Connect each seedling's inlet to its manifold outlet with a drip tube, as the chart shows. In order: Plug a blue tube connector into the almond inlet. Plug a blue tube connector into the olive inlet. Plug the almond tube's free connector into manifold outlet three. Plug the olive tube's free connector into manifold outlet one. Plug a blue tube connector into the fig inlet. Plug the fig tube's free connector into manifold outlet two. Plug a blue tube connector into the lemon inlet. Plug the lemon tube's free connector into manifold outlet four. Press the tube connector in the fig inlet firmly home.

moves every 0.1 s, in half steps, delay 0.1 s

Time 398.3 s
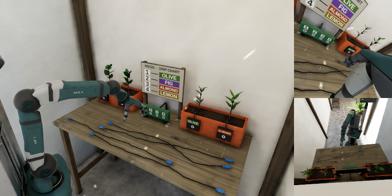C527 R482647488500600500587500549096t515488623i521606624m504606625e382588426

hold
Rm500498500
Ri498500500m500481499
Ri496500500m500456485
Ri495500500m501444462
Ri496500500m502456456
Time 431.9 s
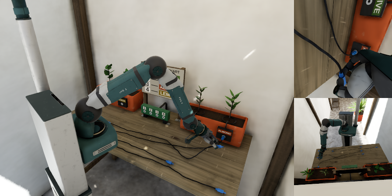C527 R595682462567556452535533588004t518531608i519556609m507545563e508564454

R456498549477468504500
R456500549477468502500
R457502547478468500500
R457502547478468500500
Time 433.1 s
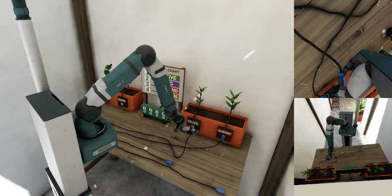C527 R570681492591540486478573565004t518532608i519556609m507545562e498556468

R459500545480466498500t499508494i503485490
R461502546480466496500t499510492i503483488
R463504548482464497500t500513491i504481486
R471516556482466497500t500515489i505479484
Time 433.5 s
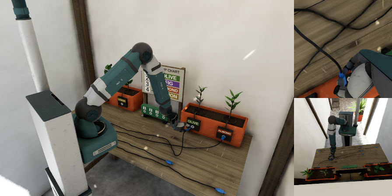C527 R561681503593537505465582544004t518532608i519557609m507545562e494555474

R482526566484466497500t500517488i505478482
R498536565490474498500t500518487i505477481
R513538553496486499500
R514528533500494500500
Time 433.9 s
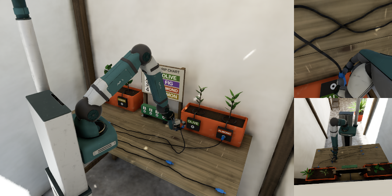C527 R558686514591536520459587529004t518532608i519557609m507545562e494559480

hold
Rt500517488i505478483
Rt499513490i504481486m500501499
Rt499509493i503484489m500501498
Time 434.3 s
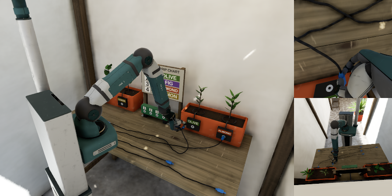C527 R560689518591536522459587528004t518532608i519557609m507545562e496563482

Rt498505495i503486491m500501499
R500500500500500500500
Rm500499501
R511506494498502502500
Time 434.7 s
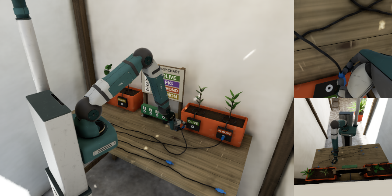C527 R560689518591536522459587528005t518532608i518557609m507546561e495563482

R527512487498504502500
R538516481498504502500
R542518479495506503500
R538514491
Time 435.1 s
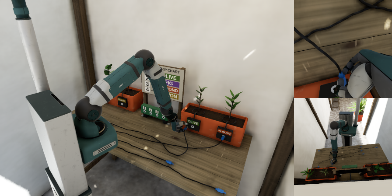C527 R565691516591537519458587527004t517532608i518557609m507545562e498565481

R530508503
R519502508
hold
hold
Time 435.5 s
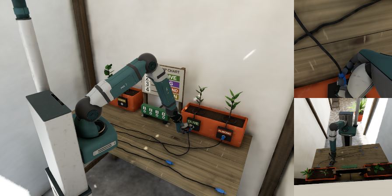C527 R571693516591539517458587527004t517532608i518557609m507545562e500569480

hold
R502500500
R502500502
R502500502
R501500504
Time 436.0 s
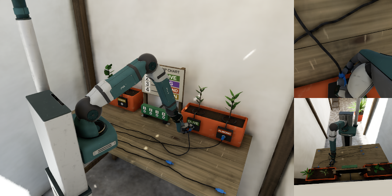C527 R571693516591539517458587527004t517532608i518557609m507545562e501569481

R504500503
R504500503
R504498503
R501500504500500502500
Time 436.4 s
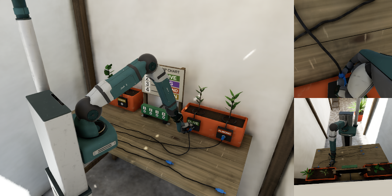C527 R572694517591539517458587527004t517532608i518557609m507545562e501570481

R503500507
R503500507
hold
Rt498508494i503484489m500500501
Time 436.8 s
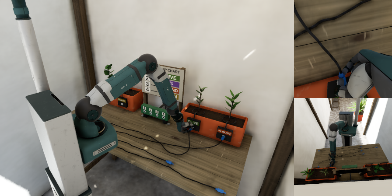C527 R572694518590540517457586527004t518532608i518557609m507545562e501570481

Rt498510492i504482487
Rt499513491i504481485
Rt499515490i504479484
R504500503t500518488i505477481
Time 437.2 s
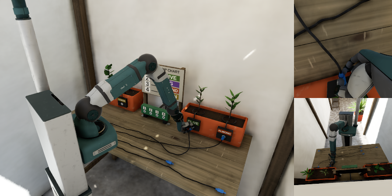C527 R572693518590540517457586527004t518532607i519557609m507545563e501570481

hold
R505498507502502498500
R508498510
R510498512
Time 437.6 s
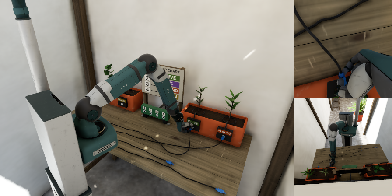C527 R572693518590539517457586527004t518532608i519557609m507545563e501570481

R510496512500500500500
R512496514
R512494514
R512494514
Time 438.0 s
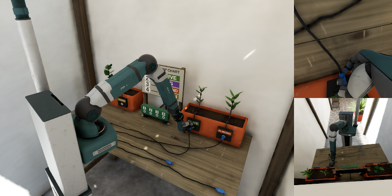C527 R573693519590540517457586528004t518532608i519557609m507545563e501571482

R510496512
R508498510
hold
R510498510
